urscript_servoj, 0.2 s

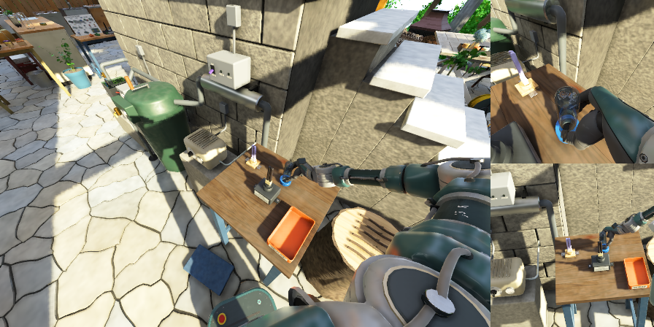R joints 70 78 -113 95 4 -14 136, 519 -383 53, 27 46 -85, 84 -54 -2, 32, tips 15 20 124, 23 67 125, 7 66 126, -10 42 56, -22 42 51. Torso joints 769. Base. Camera 127 -32 688, 63 -21 -75, -32 -95 0
servoj([1.2274, 1.3537, -1.9776, 1.6548, 0.0694, -0.2419, 2.3679])
rq_move(171)
set_thumb([0.015, 0.020, 0.124])
set_index([0.023, 0.067, 0.125])
set_middle([0.007, 0.066, 0.126])
set_ring([-0.010, 0.042, 0.056])
set_little([-0.022, 0.042, 0.051])
set_torso([0.769])
set_base([0.000, 0.000, 0.0000])

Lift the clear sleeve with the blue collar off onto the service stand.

servoj([1.2070, 1.3451, -1.9614, 1.6457, 0.0501, -0.2416, 2.3839])
rq_move(211)
set_thumb([0.017, 0.039, 0.120])
set_index([0.022, 0.060, 0.124])
set_middle([0.006, 0.057, 0.122])
set_ring([-0.011, 0.042, 0.056])
set_little([-0.021, 0.041, 0.051])
set_base([0.000, 0.000, -0.0002])
